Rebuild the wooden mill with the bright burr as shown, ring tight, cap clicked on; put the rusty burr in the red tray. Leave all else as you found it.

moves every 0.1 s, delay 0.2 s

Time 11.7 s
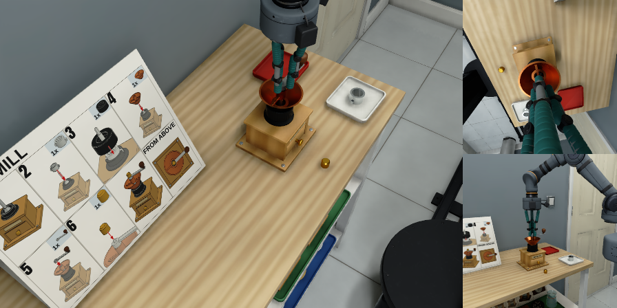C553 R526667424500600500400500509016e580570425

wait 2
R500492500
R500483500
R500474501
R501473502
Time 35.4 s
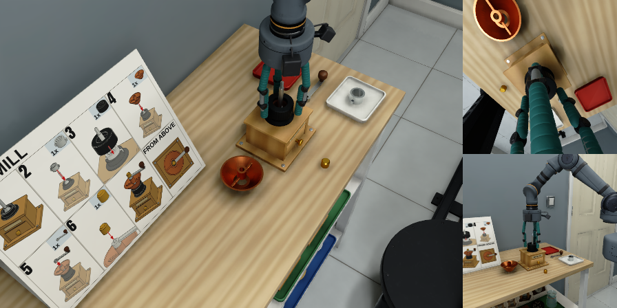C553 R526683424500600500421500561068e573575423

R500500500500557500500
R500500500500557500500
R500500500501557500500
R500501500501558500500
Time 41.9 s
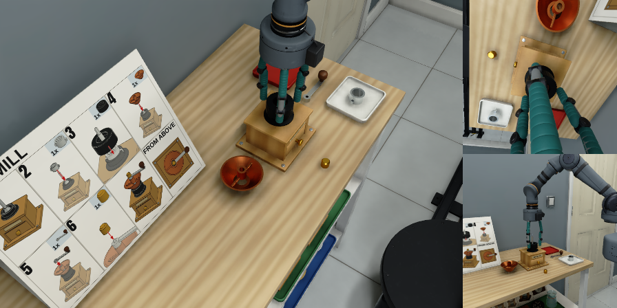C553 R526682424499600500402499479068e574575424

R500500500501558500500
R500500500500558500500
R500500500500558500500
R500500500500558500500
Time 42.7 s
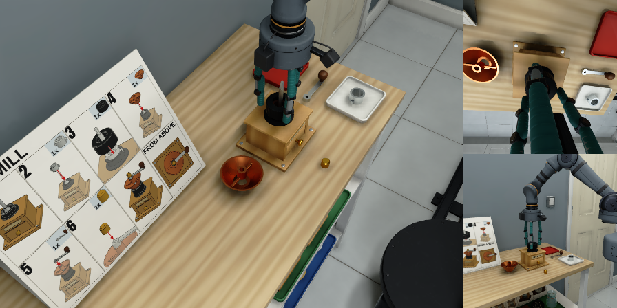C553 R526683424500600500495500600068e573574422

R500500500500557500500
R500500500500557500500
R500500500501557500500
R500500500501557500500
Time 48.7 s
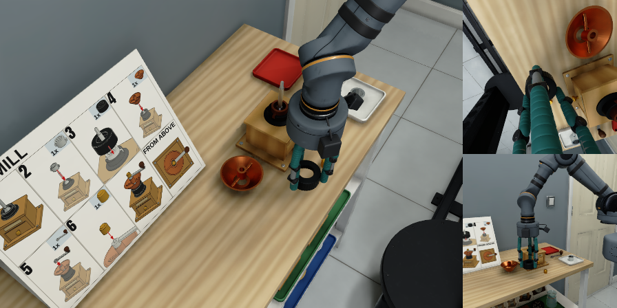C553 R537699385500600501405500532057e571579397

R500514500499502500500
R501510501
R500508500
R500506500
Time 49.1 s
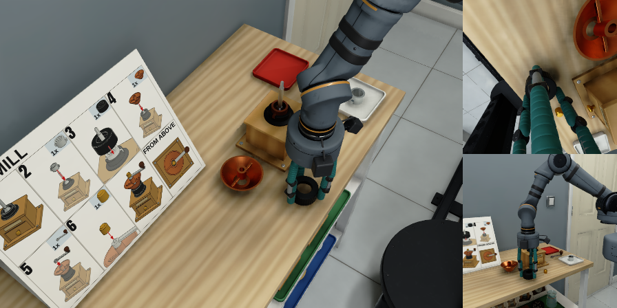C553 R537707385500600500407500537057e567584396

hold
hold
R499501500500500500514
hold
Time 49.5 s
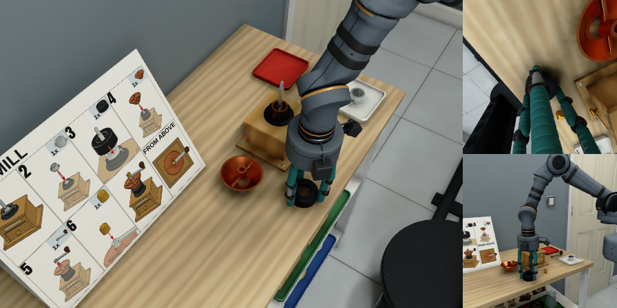C553 R537708384500600500407500537057e566585396

hold
hold
hold
hold
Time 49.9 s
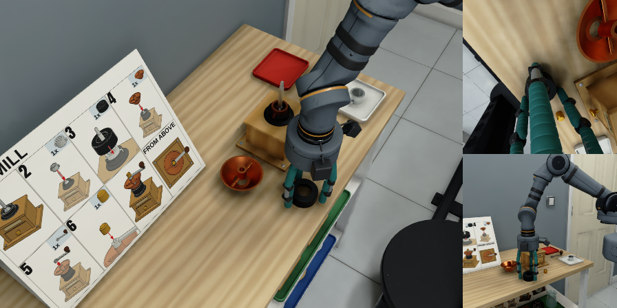C553 R537709384500600500407500537072e566585396

R500498500
R500490500
R500480501500500500485
R500466502499501502500
R498455504499501505500
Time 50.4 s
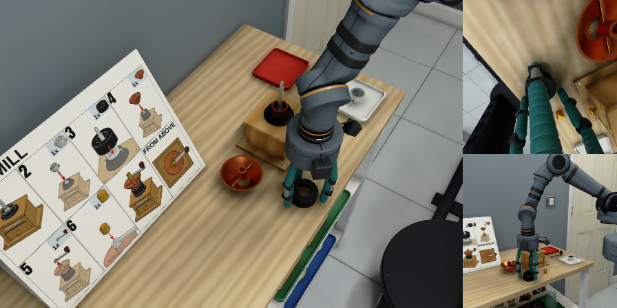C553 R537706384500600500407500537071e568582396

R495448509497500512500
R493445515496500518500
R491446524496501519500
R488449531498501518500
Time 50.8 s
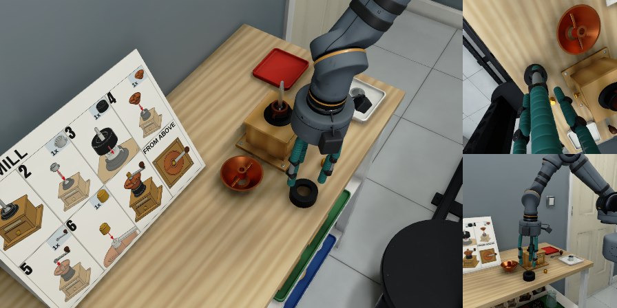C553 R536686387486599497408489538057e585566405

R485455538500501514500
R485462542501501510500
R485470546502502505500
R485480547503502500500
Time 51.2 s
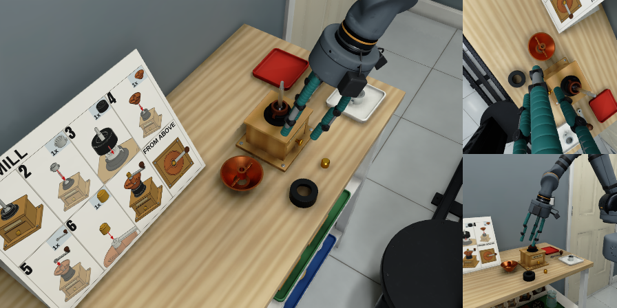C553 R531664402462593495414467540057e603557419

R488498540503501491500
R492516530503501483500
R496532519502501477500
R499540510502501476500
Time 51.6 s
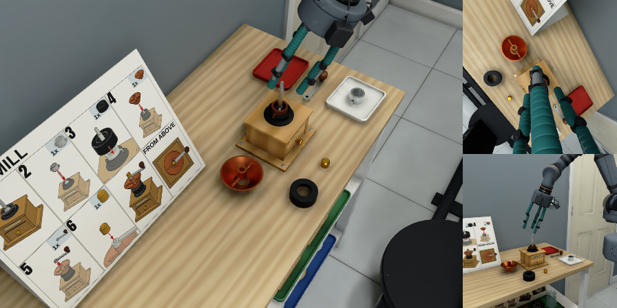C553 R526659420468595498413472540057e597560425

R501541504501501482500
R502536501501500490500
R502525501
R501516500500500500500
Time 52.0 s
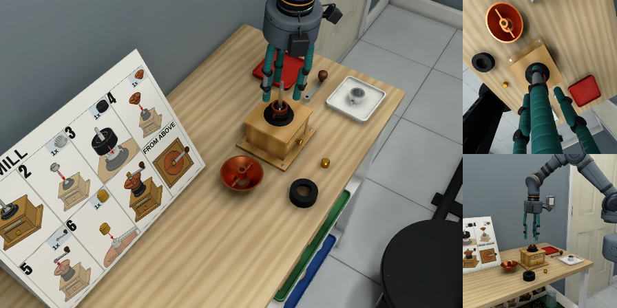C553 R525676424498600500409499541057e576573424

R501511499
R500508500500500501469
R500504500
hold
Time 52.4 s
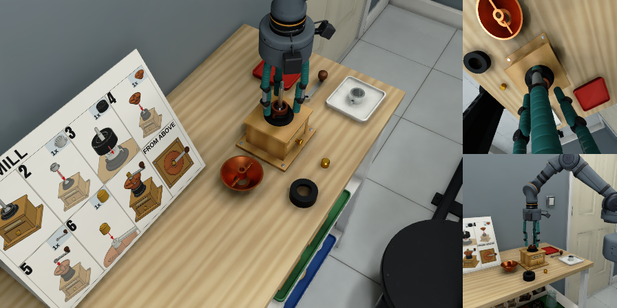C553 R526683424500600500409500540057e574575424

R500500500
hold
hold
hold
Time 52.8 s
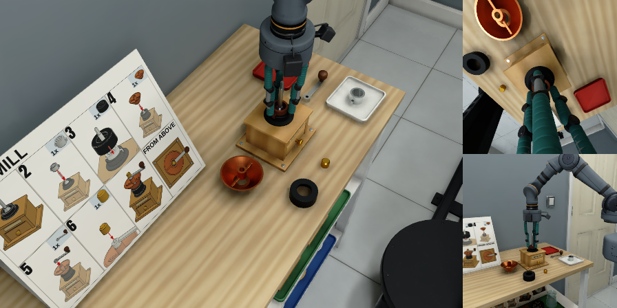C553 R526683424500600500409500540035e574576424

hold
hold
hold
R500492500
R500481500
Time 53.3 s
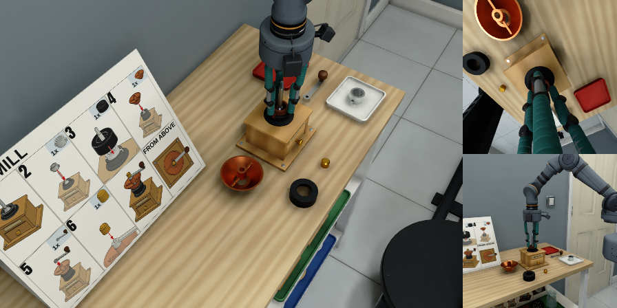C553 R526683424500600500409500541034e574576424

R500467500
R500457500
R499451500
R500453501
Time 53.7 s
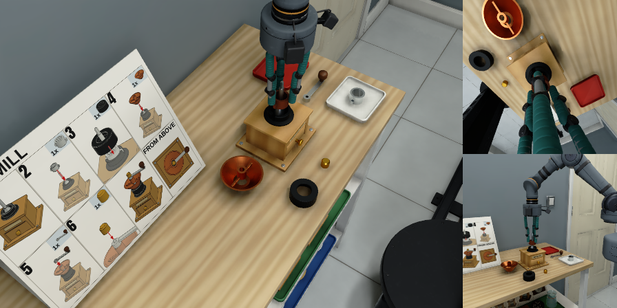C553 R526670424499600500409499541034e579570424

R500465504
R501482510
R502501523
R503514535
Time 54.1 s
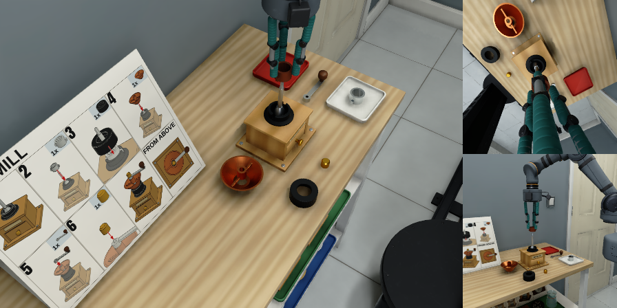C553 R526655426499600500409499540034e583567425

R504522544
R505524548500501500500
R506525549
R505526549
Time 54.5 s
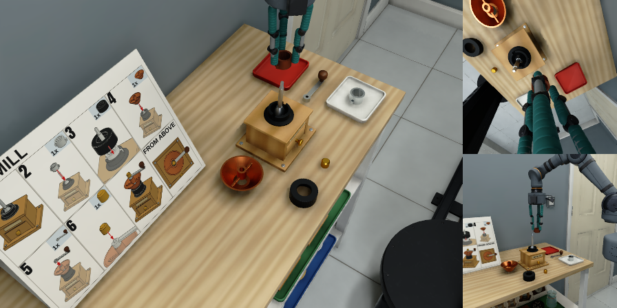C553 R528664444500600500409500541034e582570434

R505527549
R505528549
R505532544
R504538538
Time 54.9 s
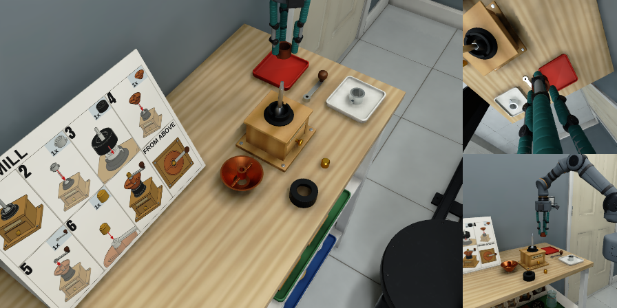C553 R530676465500600500409500541034e580577447

R502544528
R502546520
R501537510
R500525504
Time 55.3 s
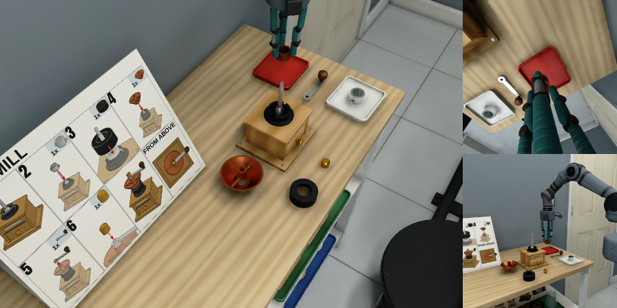C553 R532694478501600500409501541034e576588458

R500516500
R500512500
R500508500
R500506500
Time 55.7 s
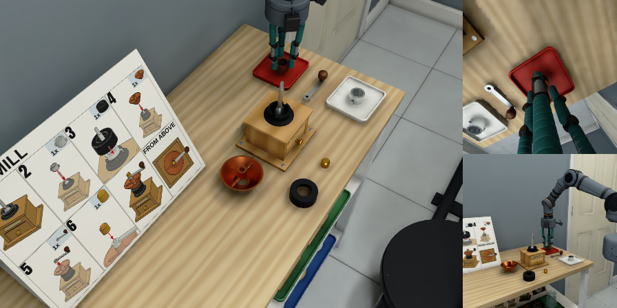C553 R532703479500600500409500541034e574593459

hold
R500501499
hold
hold
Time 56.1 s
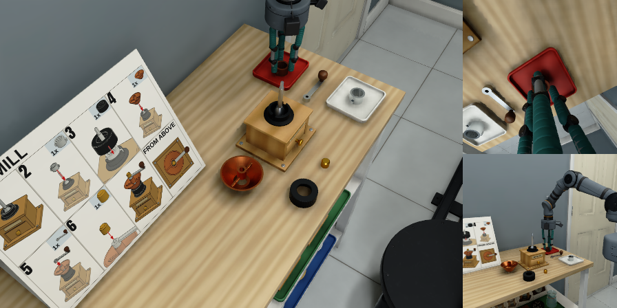C553 R532704479500600500409500541034e573594459

R500500500
hold
hold
hold
R500500500500500500514
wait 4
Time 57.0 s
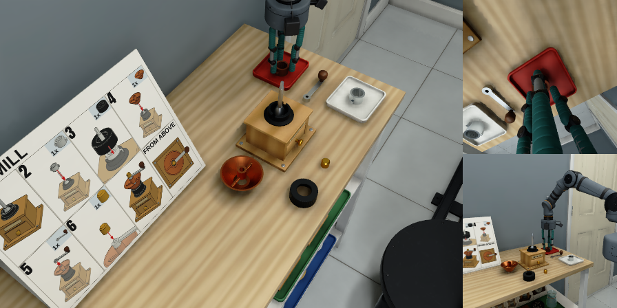C553 R532704479500600500409500541047e573594459

hold
R500497500500500500508
R500488500
R501476499500500501500
R505463497502500506500
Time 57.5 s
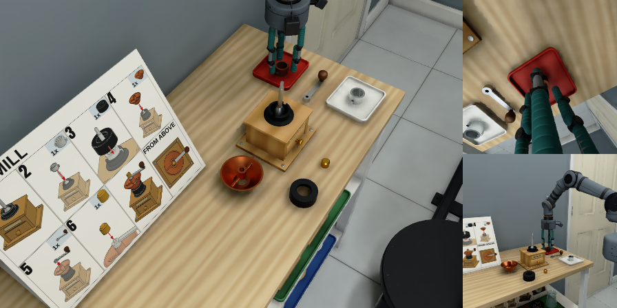C553 R532703479500600500409500541051e574592459

R511458493505500511500
R521460488506501514500
R532470482505501513500
R543487476
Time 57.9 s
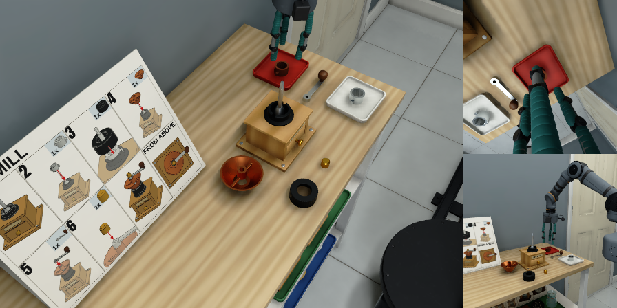C553 R535688477488599506410486541056e588574454

R550503471498501497500
R553516470495502490500
R553522471494502486500
R552523472494501486500
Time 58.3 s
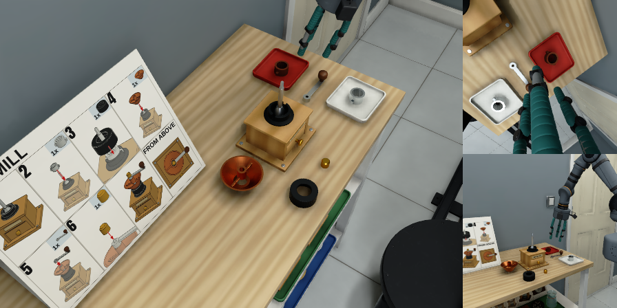C553 R554684467481598508412480542056e600564448

R546520475495500489500
R535515481496500493500
R521509488498500496500
R510504495
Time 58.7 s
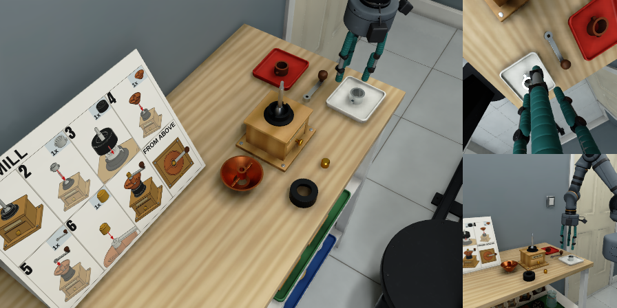C553 R574693455498600501410497544056e599565447

hold
hold
hold
R498510501
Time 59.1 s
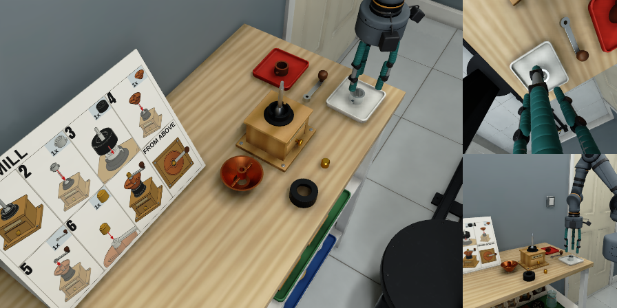C553 R578694453500600500410499544056e598565447

R496518503
R495520503
R497517502
R500513501
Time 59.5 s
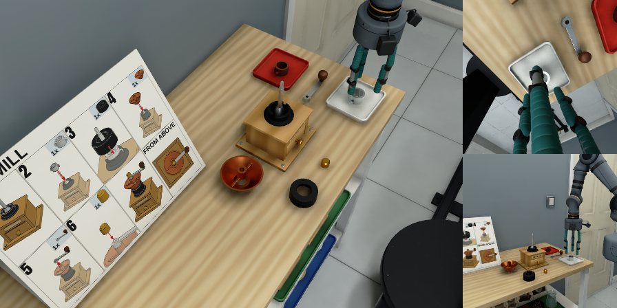C553 R577699454500600500410500544056e593570449

R500509500
R499505500
hold
R500500500
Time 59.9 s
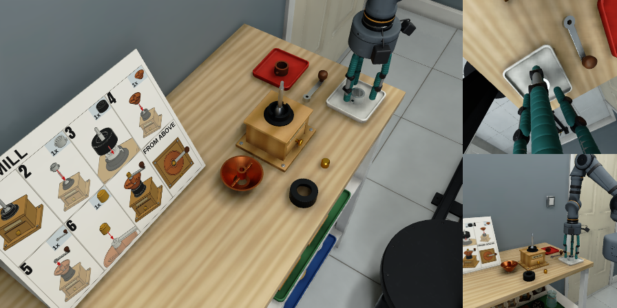C553 R576704454500600500410500544056e589573450

R501500500500500500469
hold
R500500500
hold
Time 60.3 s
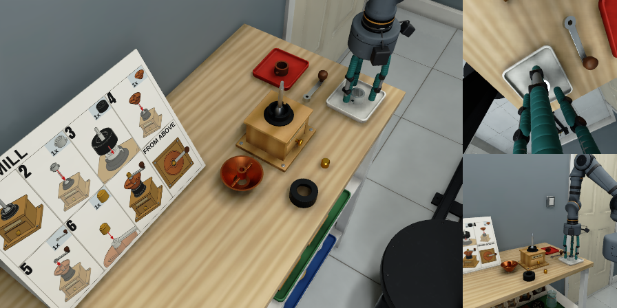C553 R576705454500600500410500544052e589574450

hold
hold
hold
hold
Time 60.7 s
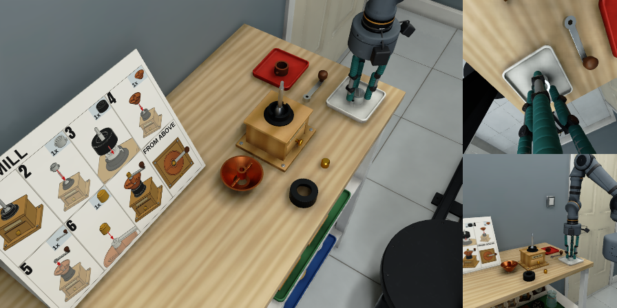C553 R576705454500600500410500544034e589574450

hold
hold
R499491500
R498480499
R494468496
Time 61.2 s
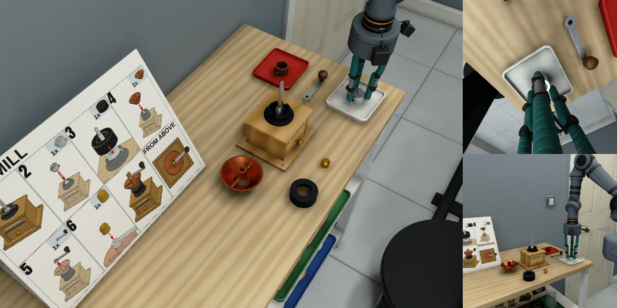C553 R576703455500600500410500544034e590572450

R488460492
R478459487
R469462482
R463467478500499499500
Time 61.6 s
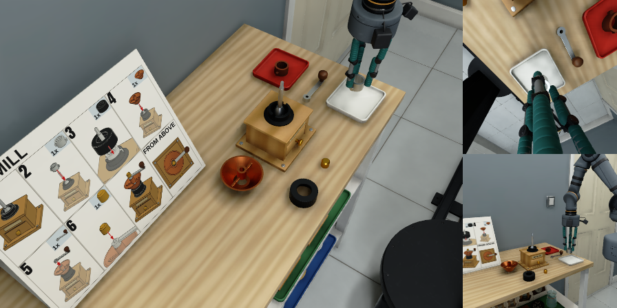C553 R571687451500600500410500544034e600563443

R460470476
R459472475
R458472475500499501500
R458472475
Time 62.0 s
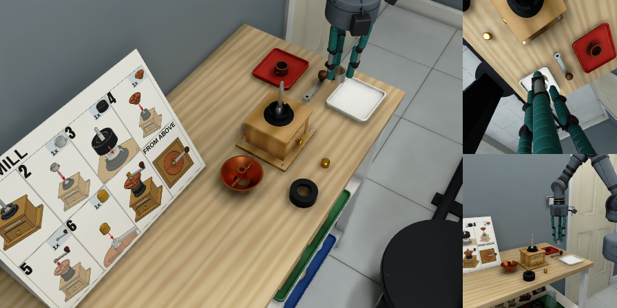C553 R554674441501600500410501543034e598561435

R459472476
R459472476500499500500
R460474476
R466480479
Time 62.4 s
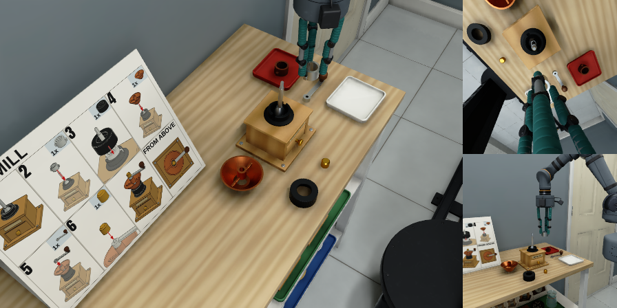C553 R537661431501600500409501542034e590563428

R476490485
R486507492
R494524498500499501500
R498538499
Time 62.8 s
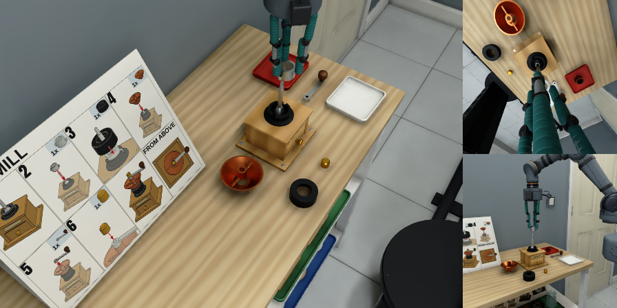C553 R526657424501600500409501542034e582567423

R499543500
R500535500
R501524500
R501515500
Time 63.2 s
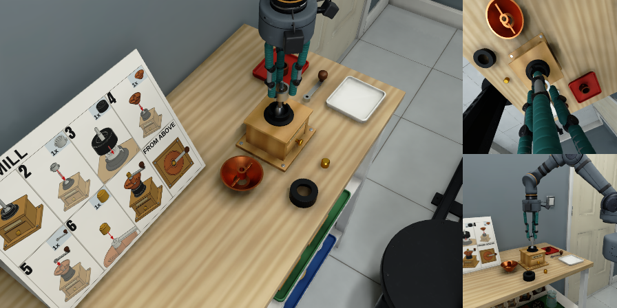C553 R525673424501600500409501541034e577572424

R501511500
R500506500
hold
hold
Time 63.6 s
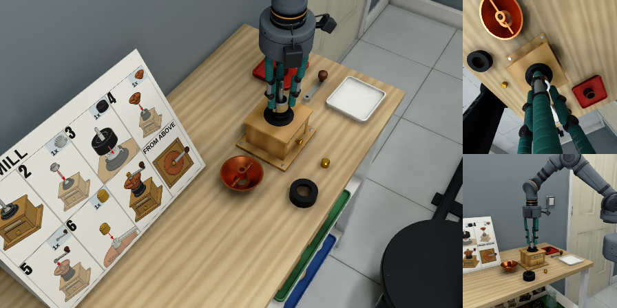C553 R526679424500600500409500541034e575573424

hold
R500501500500499500500
R500503500500498500500
R500504500500498500500
R500504500
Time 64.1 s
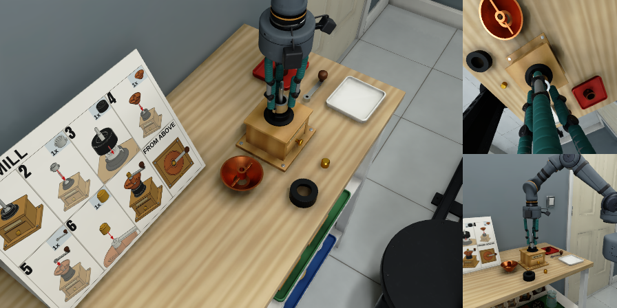C553 R525679424500600500408500540034e575574424

R500505500
R500505500
R500504500
R500504500
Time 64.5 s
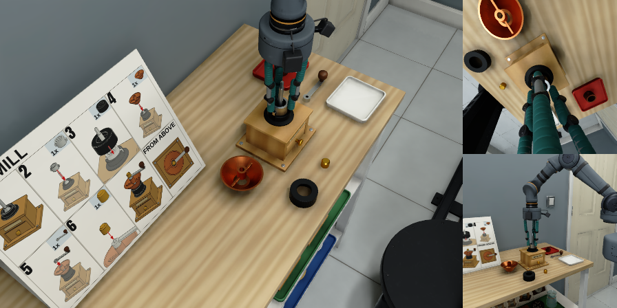C553 R525681424500600500408500539034e574575424

R500505500
R500505500
R500503500
hold
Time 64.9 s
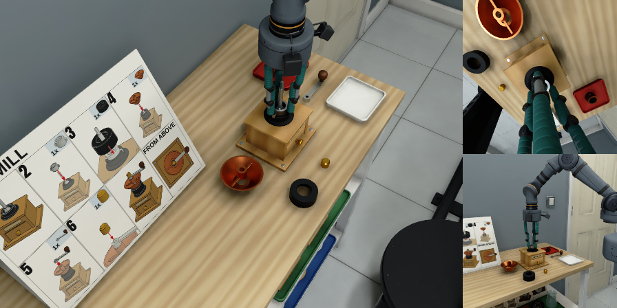C553 R525683424500600500408500539034e573575424

R500500500
hold
hold
hold
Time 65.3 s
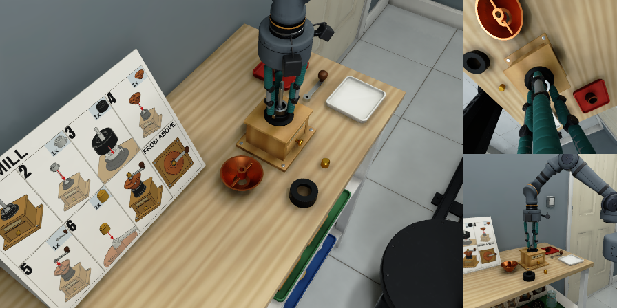C553 R525683424500600500408500539034e573575424

hold
hold
R500500500500500500514
hold
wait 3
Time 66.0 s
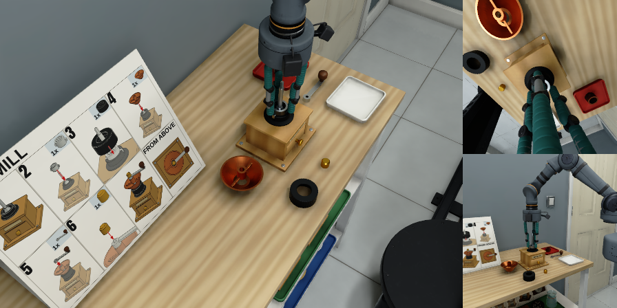C553 R525683424500600500408500539042e573575424

R500493500
R500484500500500500530
R499471500500497504500
R499460499500494510500
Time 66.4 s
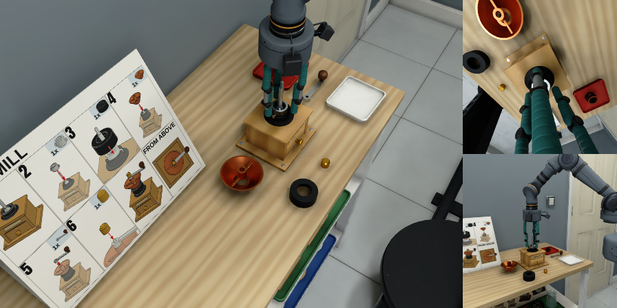C553 R525681424500600500408500539048e575574424

R500456497500492517500
R500458493499491523500
R503466483498490524500
R507475472499489522500
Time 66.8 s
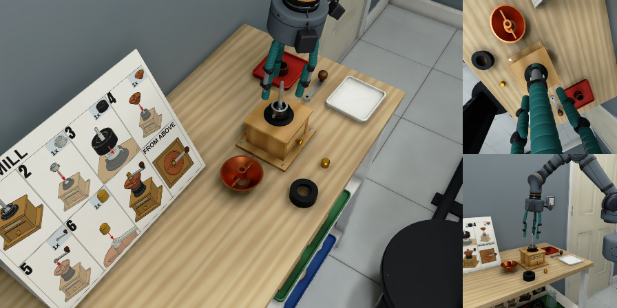C553 R525664423481598499406482530075e594561425

R511490459501487513500
R515504449502485503500
R517519446504483496500
R517530450505482493500
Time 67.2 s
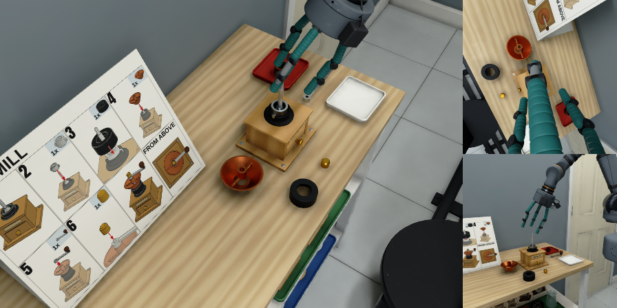C553 R529656409456590493411457513078e608556422

R516541459505482490500
R513548469506484489500
R509553479505485489500
R506553489505487489500
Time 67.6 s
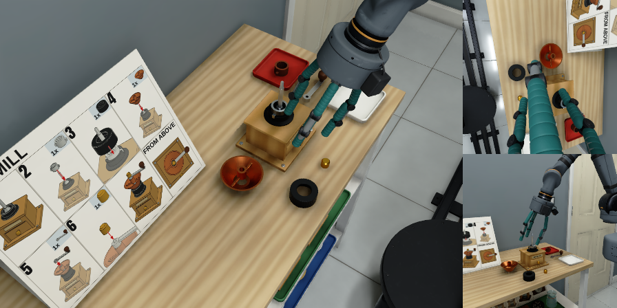C553 R536670389469595491406468487078e595560410

R504544497504491491500
R502531500502494494500
R501517500
R500505501500499499500
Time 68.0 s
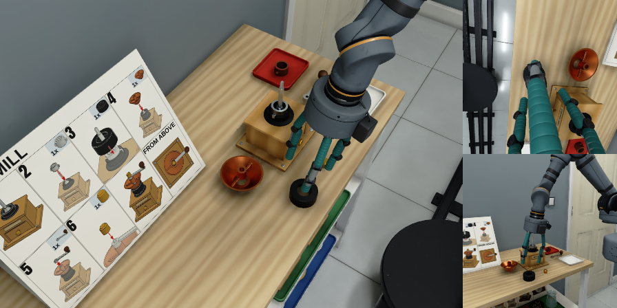C553 R538691385485599494406484469078e580572402

R500500501500500500500
hold
R500500500
hold
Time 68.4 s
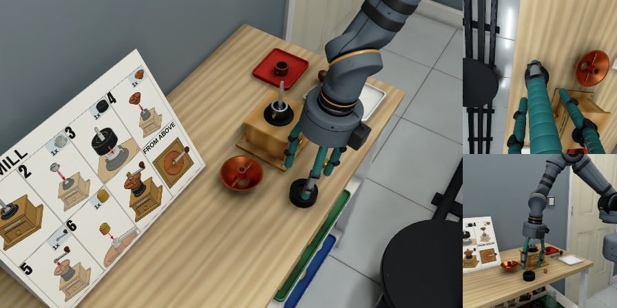C553 R538694385487599494407485467078e579573402

R500505499501500497500
R499513499503500494500
R497520499504500492500
R498523498504500491500
R499521499503500494500
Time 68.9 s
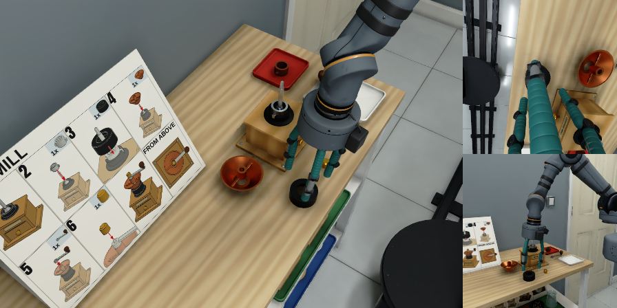C553 R538698385493600497406492467078e573577399

R500517500
R500513500
R500509500
R500506500500500500500
